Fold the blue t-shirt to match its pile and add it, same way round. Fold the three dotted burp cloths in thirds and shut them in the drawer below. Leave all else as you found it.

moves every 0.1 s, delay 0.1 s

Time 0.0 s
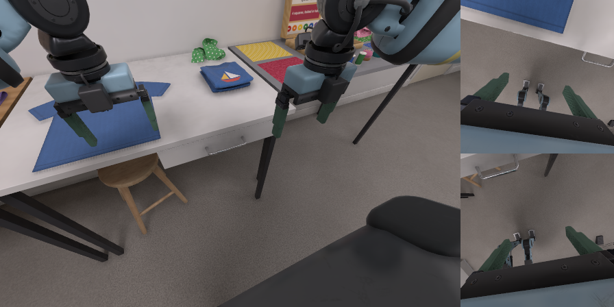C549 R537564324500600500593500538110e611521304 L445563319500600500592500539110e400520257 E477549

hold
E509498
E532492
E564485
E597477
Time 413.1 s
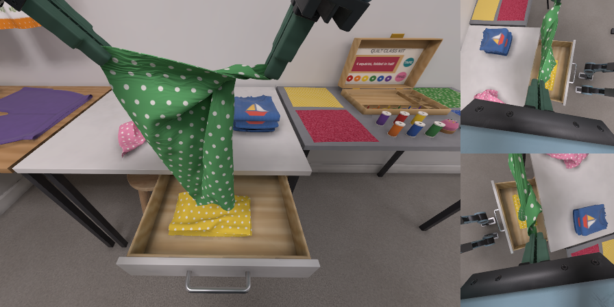C542 R513522310474593526502474597002e592511282 L459516312551583525499529404002e382526275 E500542

R500507487496500500500 L500507487496500500500
R501505491 L500505491497501501500
R501503495499499500500 L500503494
R500501498 L500501498499500500500
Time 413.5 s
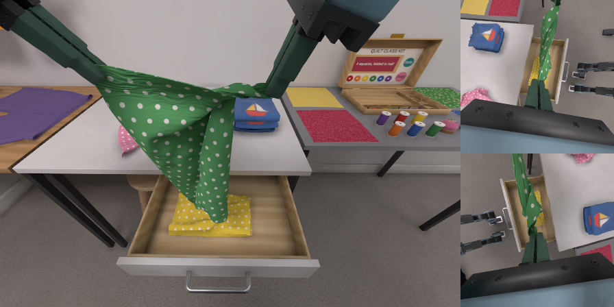C542 R513525306474594521502479598002e593512282 L459519307550584520498525403002e381527274 E500542

R500500499499500500500
L499500500
R500500500
hold
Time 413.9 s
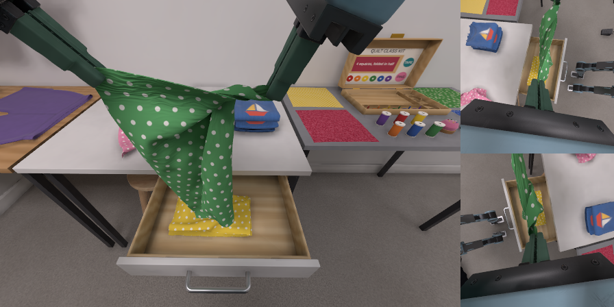C542 R513525305473594520502480598002e593513282 L459519306550584520498524403002e381527274 E500542

hold
hold
hold
hold
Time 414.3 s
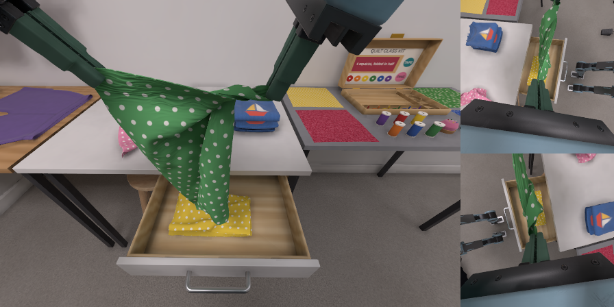C542 R512525305473594520502480598002e593513282 L459519306550584520498524403002e381527274 E500542

hold
hold
hold
hold
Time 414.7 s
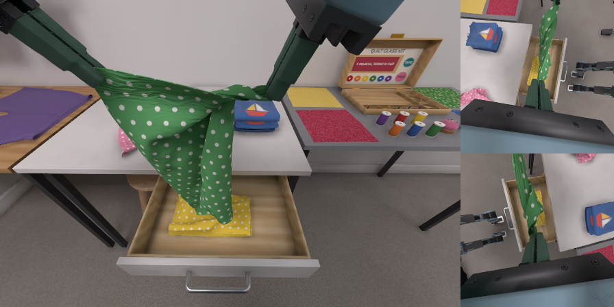C542 R512525305473594520502480598002e593513282 L459519306550584520498524403002e381527274 E500542

hold
hold
hold
hold
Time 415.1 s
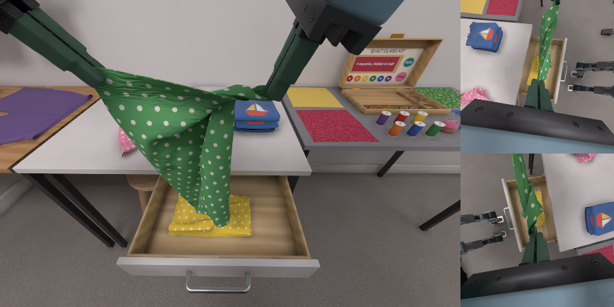C542 R512525305473594520502480598002e593513282 L459519306550584520498524403002e381527274 E500542

hold
hold
hold
hold
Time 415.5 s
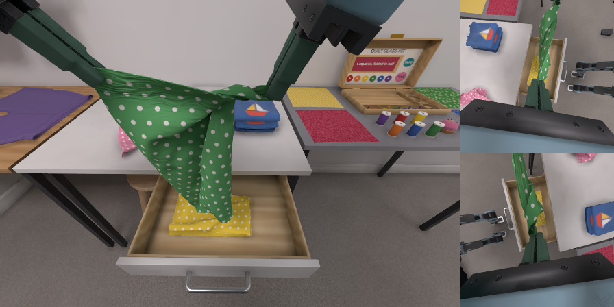C542 R512525305473594520502480598002e593513282 L459519306550584520498524403002e381527274 E500542

hold
hold
hold
hold
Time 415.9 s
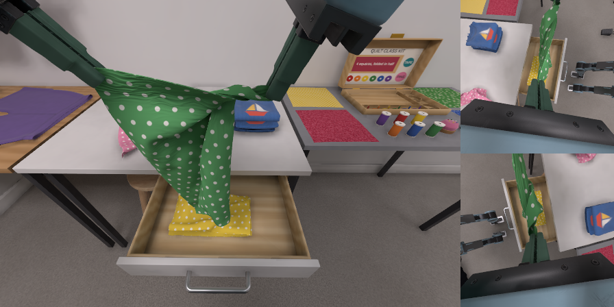C542 R512525305473594520502480598002e593513282 L459519306550584520498524403002e381527274 E500542

R500500501500501501500
R500500501499503501500 L500499501
R500500502498506503500 L500499502
R499499503497509504500 L500500503
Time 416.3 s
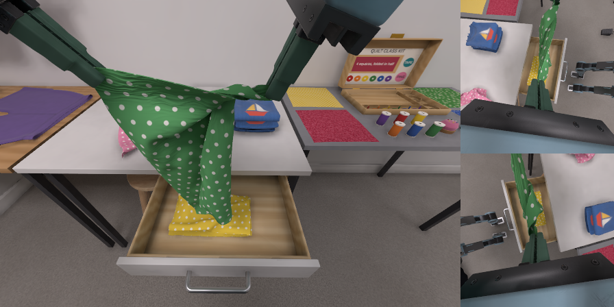C542 R512525305472594520506481598002e593513282 L459519307550584520498524403002e381527275 E500542

R499499504495512505500 L500500504
R499499504494514507500 L500500505
R499500505495516508500 L500500505
R499500505495516508500 L500500505
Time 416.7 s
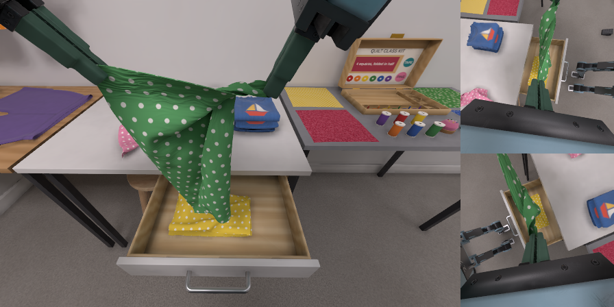C542 R512525307468593519523488597002e594514282 L459519308550584520498524403002e381527275 E500542

R499499505494516507500 L500499505
R499499505493516507500e505499497 L500500505
R499500505493516508500 L500500505
R499499505492515508500 L500500505
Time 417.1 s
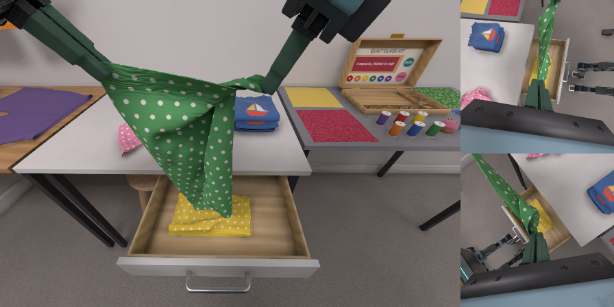C542 R511524309462590520549502587002e597514281 L460519311550584520498524403002e383527276 E500542

R499499506492515508500 L500499505
R499500506493516507500 L500500505
R499500505493515507500 L500500505
R499499505492515507500 L500500505
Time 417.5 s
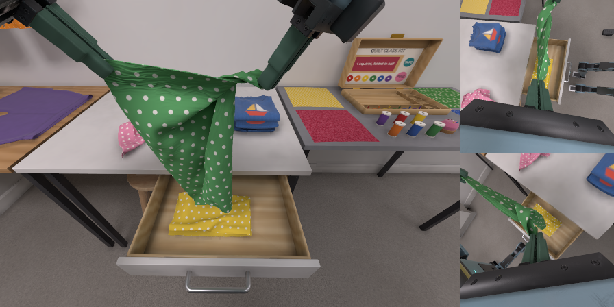C542 R511524312457588519566516574002e598516281 L460518313550584520498524403002e383527276 E500542

R499499506491515508500 L500500505
R499500505491515508500 L500500506
R499499505491514507500 L500499506
R499499505491514507500 L500499505
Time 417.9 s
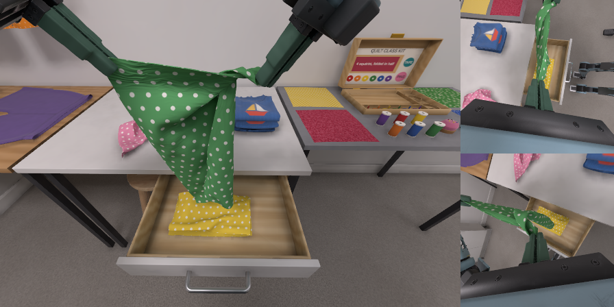C542 R510524314450585519579534551002e600517281 L460518315550584520498524403002e385527277 E500542

R499500505491515507500e506501497 L499499505
R499500505490515507500e506501497 L500500505
R499499505490514507500e503502499 L500500505
R499500506490514507500e503502499 L500500505
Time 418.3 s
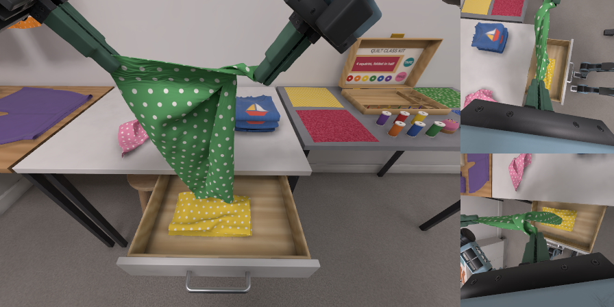C542 R510524316446582518583547530002e601518280 L460518317550584520498524403002e385527278 E500542

R499499506490514507500 L500500505
R500499505489514507500 L500499505
R500499505489513507500 L499499505
R500499506489513507500 L499500505
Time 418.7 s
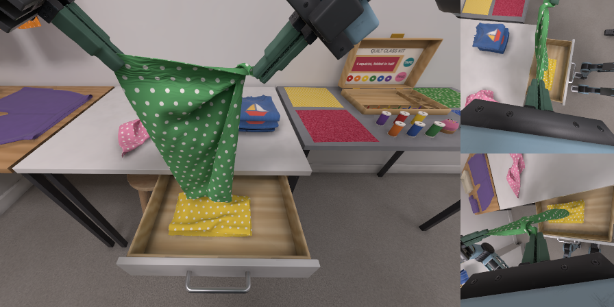C542 R509524319440578517580560501002e603519280 L460518320550584520498524403002e386527279 E500542

R500499506489514507500 L499500505
R500500505489514507500 L499500505
R501500505488513507500 L499499505
R502500506488513507500 L499499505
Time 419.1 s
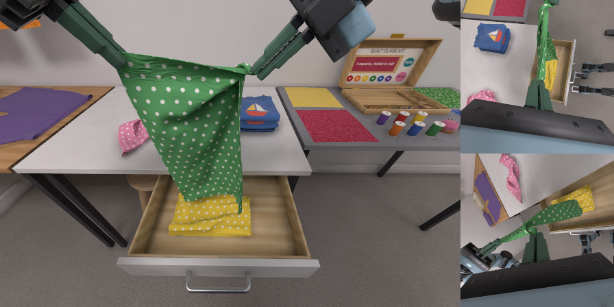C542 R509523321435574517570567475002e604521280 L460518322551584520498524403002e387527280 E500542

R502499506488513506500 L499500506
R501499506488513506500 L499500506
R501500506488513505500e503497497 L499500505
R502500506487513504500 L499499505
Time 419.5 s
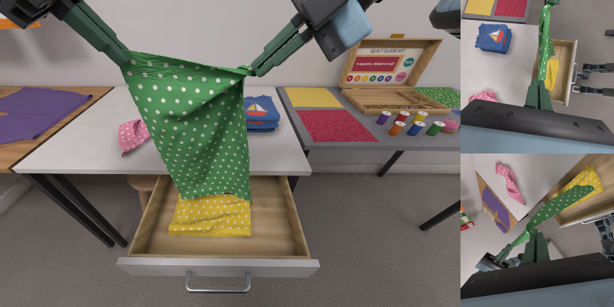C542 R509523323432571516558566453002e605522279 L460518324551584520498524403002e388527280 E500542

R502499505487513504500 L499499505
R501499505487513504500 L499499505
R501500506487513503500 L498500505
R501500506487513503500 L498500505e500496499
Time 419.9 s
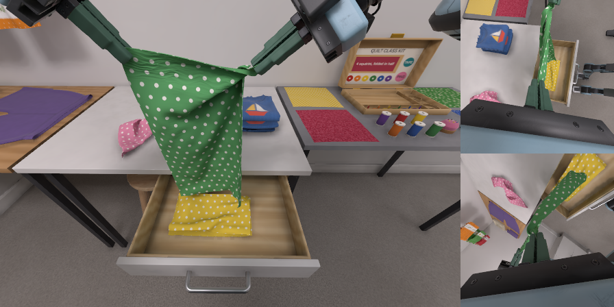C542 R509523326430569516539557428002e605521279 L460518327551584519498524403002e390526281 E500542

R501500505487513503500 L499500506
R501499505488512502500 L499499505
R501500503492508501500 L499500503
R501500501
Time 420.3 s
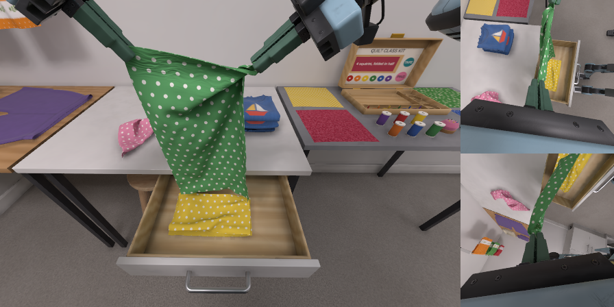C542 R509522328429569516523543413002e604520279 L460518329551584519498524403002e390525281 E500542

hold
hold
hold
hold
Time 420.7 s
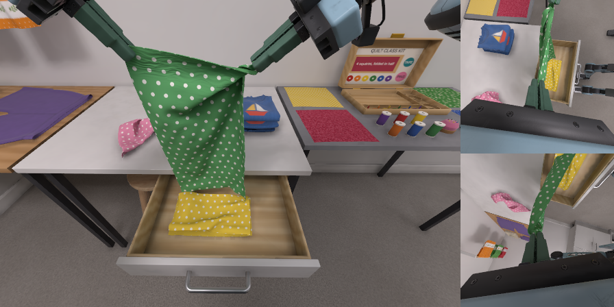C542 R509522328429569516521542412002e604520279 L460518329551584520498524403002e390525281 E500542

hold
R502500502495505500500 L498499503
R503500504490511501500 L497499505501499501500
R503500505488513502500 L497500506
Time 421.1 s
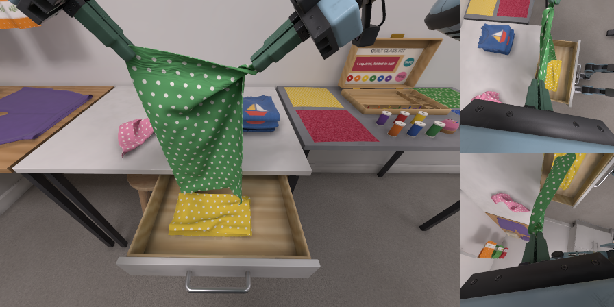C542 R509522329429569516516538409002e604519279 L460518330551584520498524403002e391525281 E500542

R503499505487513502500 L498500505500500500500
R502500506486513502500 L498499505
R502500506487513502500 L498499506
R502500506487513502500e499493498 L498499506
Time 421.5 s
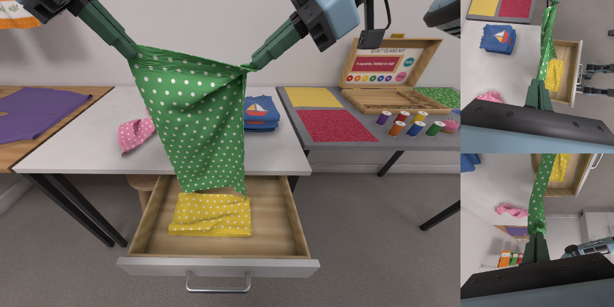C542 R509522331429569516496519402002e603518279 L460518332551584520498524403002e392525282 E500542

R502499505488512502500 L498499505
R502499504490511501500 L498499504
R502500504491509501500 L498500503
R502500503494506501500 L498500503
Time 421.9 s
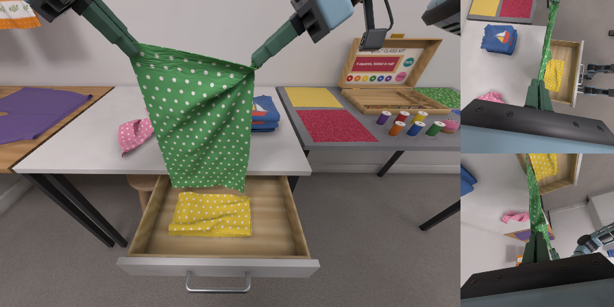C542 R510522333430569517478501402002e602516279 L460518334551584520498524403002e393524283 E500542

R501501501497503500500
hold
L498499500
R502500500500500499500
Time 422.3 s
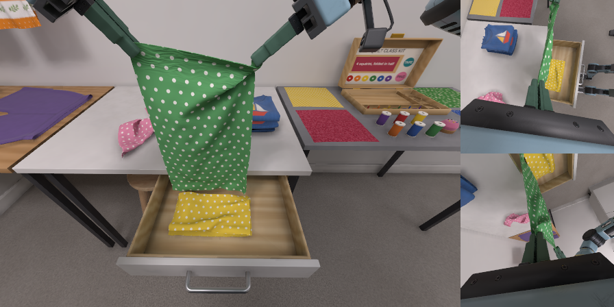C542 R510522334429569517474497404002e602516279 L460518335551584520498524403002e393524283 E500542

hold
hold
R501500499
hold
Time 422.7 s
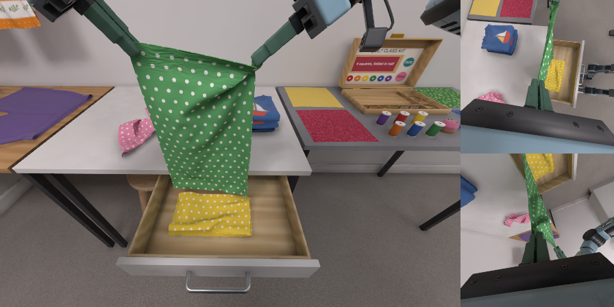C542 R510522334429569517474496404002e602516279 L460518335551584520498524403002e393524283 E500542

hold
hold
hold
hold
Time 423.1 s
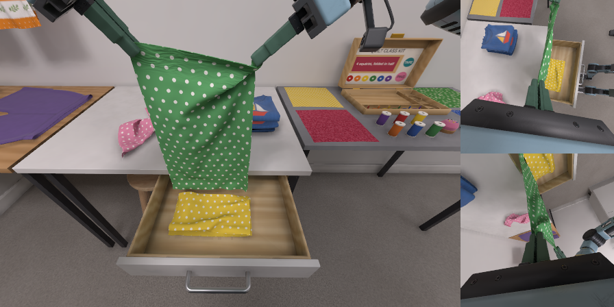C542 R510522334429569517474496404002e602516279 L460518335551584520498524403002e393524283 E500542

hold
hold
hold
hold
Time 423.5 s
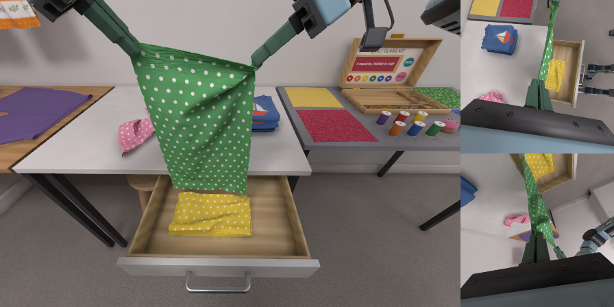C542 R510522334429569517474496404002e602516279 L460518335551584520498524403002e393524283 E500542

hold
hold
hold
hold
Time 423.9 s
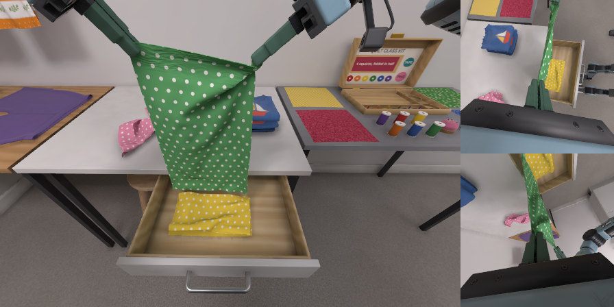C542 R510522334429569517474496404002e602516279 L460518335551584520498524403002e393524283 E500542

hold
hold
hold
R502502501 L498501501
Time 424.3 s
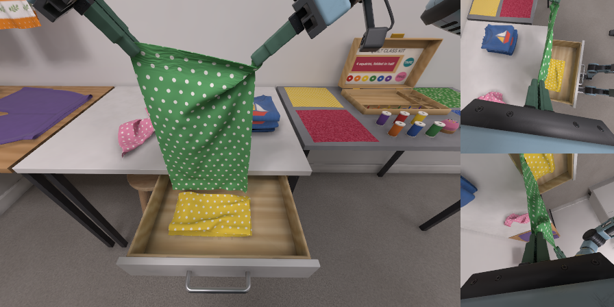C542 R510522334429569517474496404002e602516279 L460518335551584520498524403002e393524283 E500542

R502504503 L499503503
R502508506500499500500 L500507506
R501511507 L501511507
R501515507500499501500 L501515507
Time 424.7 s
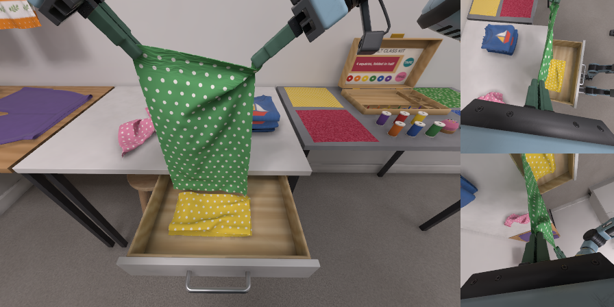C542 R510524335429568516474496403002e602518280 L461520337551584520498525403002e394526284 E500542

R501518506500499502500 L500518506
R501521503 L500521503
R501522500500500501500 L500522500
R501520497500500502500 L499520496
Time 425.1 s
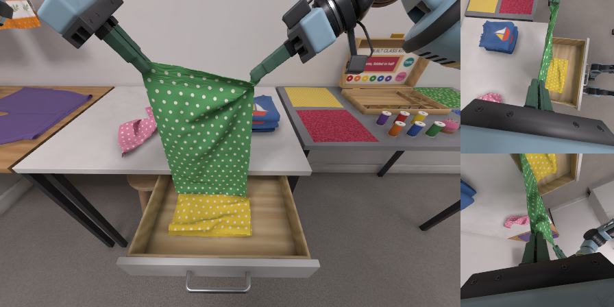C542 R510531337427567515475495403002e603523280 L461527339550584520498525403002e393530284 E500542

R501517493500499502500 L499517492
R500514486500499502500e513507493 L499514486
R500512481500499502500e515506491 L499512480
R501510480500499502500e514506491 L499510478e487505491
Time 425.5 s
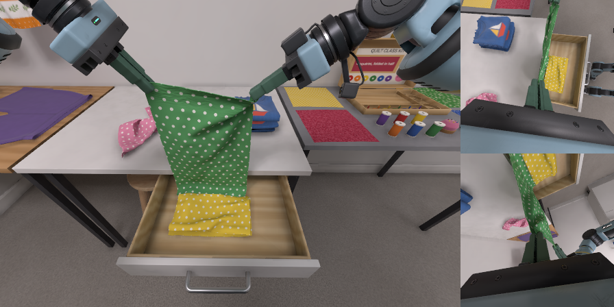C542 R510540333425564515476494403002e610528277 L461535334550584521498525403002e387536281 E500542

R501510480500498502500e514507492 L500510478499500501500e486505490
R500510480e512506492 L500509479e487504490
R500510480500499501500e510505493 L499509479
R500509480501499502500e512505491 L499509479
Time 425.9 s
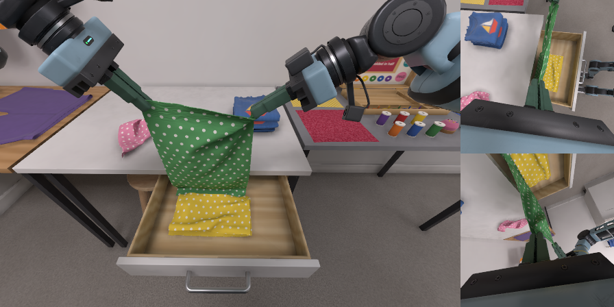C542 R510544325423562514478494403002e614530275 L461539326550584521498525403002e382538278 E500542

R501509480501498502500 L500509479
R501510480500498501500 L500510480
R500510481500499501500 L499510480
R500511482501499501500 L499511480
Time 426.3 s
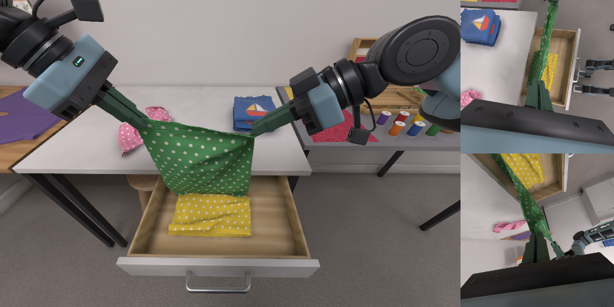C542 R510548316421560513480494402002e619533270 L461544316550584521498525403002e376541272 E500542

R500511481501498501500 L500511481
R501511482501498501500 L500511481
R500512482501498501500 L499512481
R500512482502498501500 L499512481
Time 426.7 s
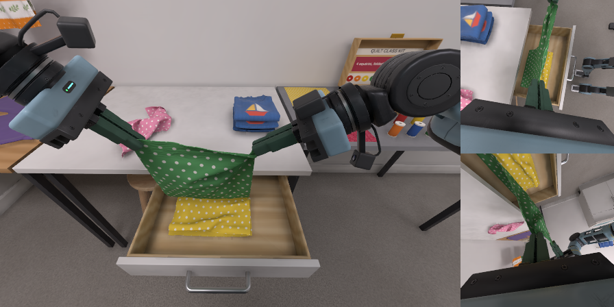C542 R510553308419558512482496402002e623536267 L460549307550584521498525403002e372543268 E500542

R500512482502497500500 L500512482
R501512483502497500500 L500512482
R501512483502498501500e506501492 L499512483
R500511485502498501500 L500511485
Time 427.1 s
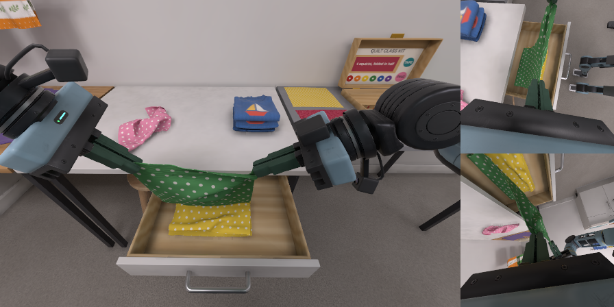C542 R510559300418557511486499401002e626538263 L460554299550584521498525403002e369545264 E500542

R500508488501498500500 L500508489
R500506492501498500500 L499506493
R501504496 L499504495
hold
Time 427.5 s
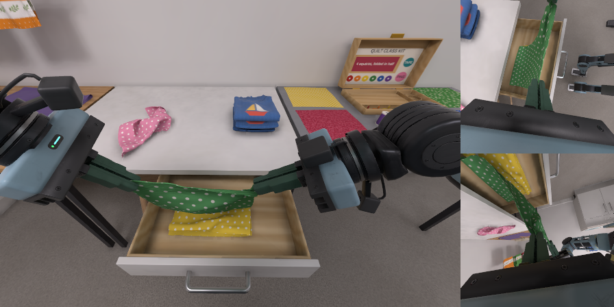C542 R510562295418556510489501401002e627539262 L460558295550584521498525403002e367546262 E500542

hold
R500500500
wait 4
R500498501 L500498501
R500495503 L500495503
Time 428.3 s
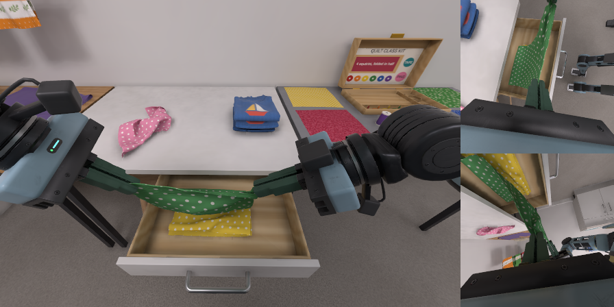C542 R510562295418556510489501401002e627539262 L460558295550584520498524403002e367546262 E500542

R499490505 L500490505500500499500
R498487508499501500500 L501487507
R498485510 L501485509
R499484511499501500500 L501484511499501500500
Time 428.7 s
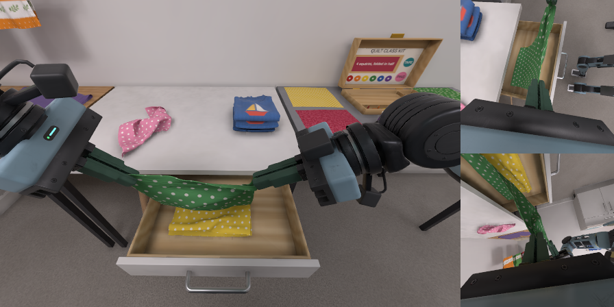C542 R509558298418556510488500401002e626537264 L460553297550584520499524403002e369545265 E500542

R500484512 L500484512
R500485512499501500500 L500485513500500500500
R500486512499501499500 L500486513e505490506
R500487511500501499500 L500488512e504492505
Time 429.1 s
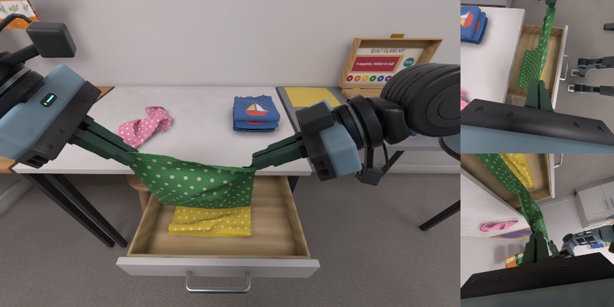C542 R509551303418556511486499401002e623535266 L461546303550584519498524403002e372541268 E500542

R500491508500501500500 L500491509
R500495505500501500500 L500495505
R500498503 L500498502
hold
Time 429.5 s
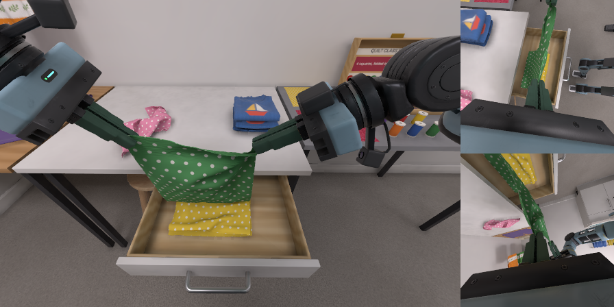C542 R509547306419557512485499401002e622534267 L461543306551584519498524403002e374540270 E500542

R500500500
hold
hold
hold
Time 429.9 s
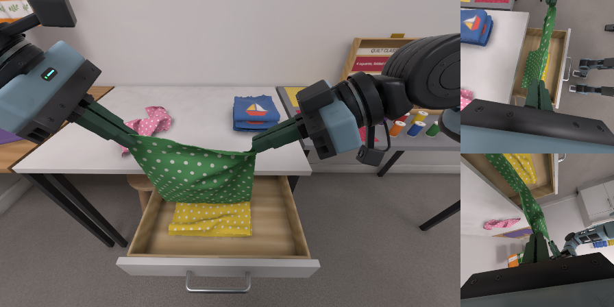C542 R509547306419557512485499401002e622534267 L461543306551584520498524403002e374540270 E500542

hold
hold
hold
hold
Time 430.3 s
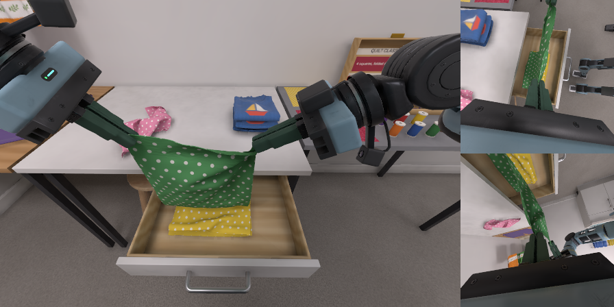C542 R509547306419557512485499401002e622534267 L461543306551584520498524403002e374540270 E500542

hold
hold
hold
hold
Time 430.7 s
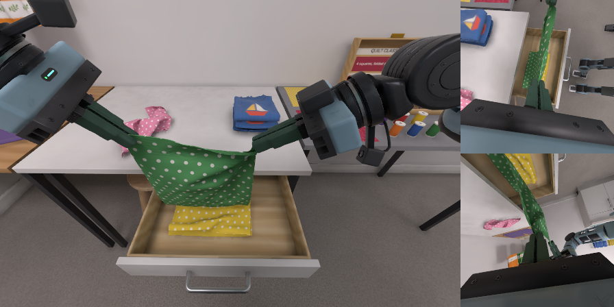C542 R509547306419557512485499401002e622534267 L461543306551584520498524403002e374540270 E500542

hold
hold
hold
hold
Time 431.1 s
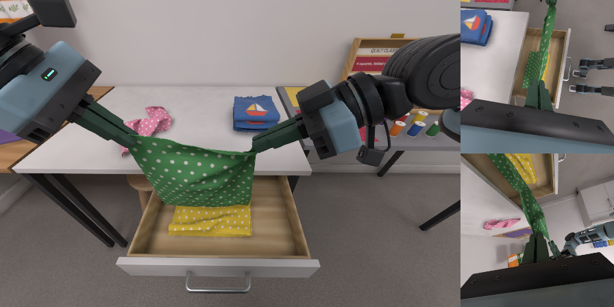C542 R509547306419557512485499401002e622534267 L461543306551584520498524403002e374540270 E500542

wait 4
R500499499 L500499499
R501498498500499500500 L501498498
R501496496501498501500 L501496496
R501495494502498501500 L501495494
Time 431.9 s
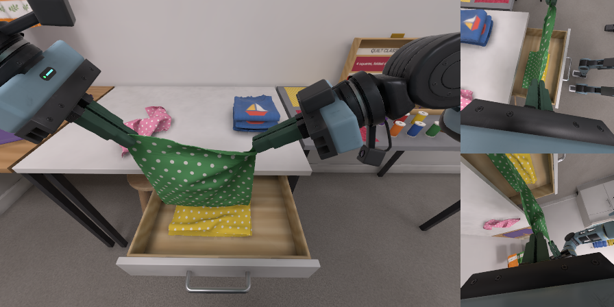C542 R509547306418557511486499401002e623534267 L461542305551584520498524403002e374539270 E500542

R501495492502498501500 L501496492
R501497491502498501500 L500498490
R500503490501498501500 L500502490
R500507490501499501500 L500507490
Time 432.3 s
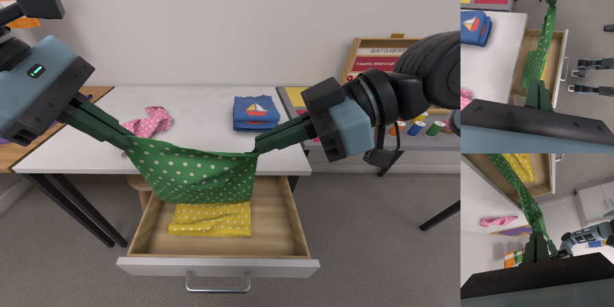C542 R510545302417555511489502401002e624534265 L461541302550584520498524403002e373539269 E500542

R500511491 L500511491
R500514492501499500500e505503495 L500513492
R500515493e503502496 L500514493
R500514493 L500514493
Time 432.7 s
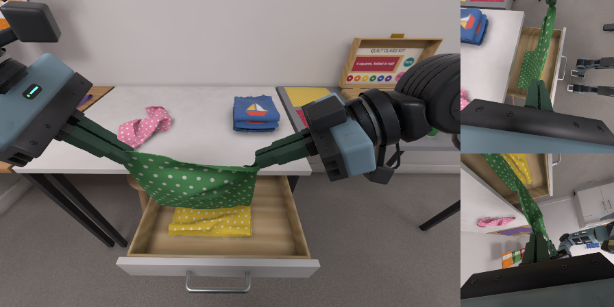C542 R509550298417554510490504401002e626536263 L461546298551584520498524403002e371541266 E500542

R500513494499500501500 L500514493
R500512494 L500513494
R500513495499501500500 L500512495
R500513495498501500500 L500512496
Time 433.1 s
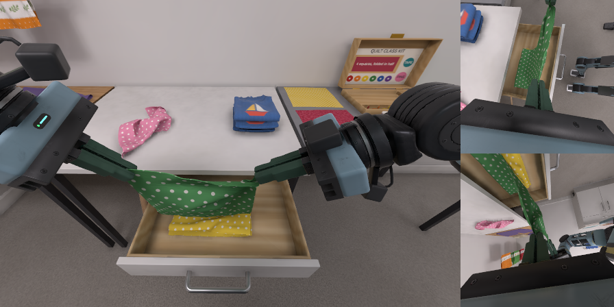C542 R509556295416554510490503401002e627538262 L461552295550584520498524403002e368544264 E500542

R500511496 L500511497
R500509498 L500509498
R500506499 L499506499
R500504499500501500500 L500504499
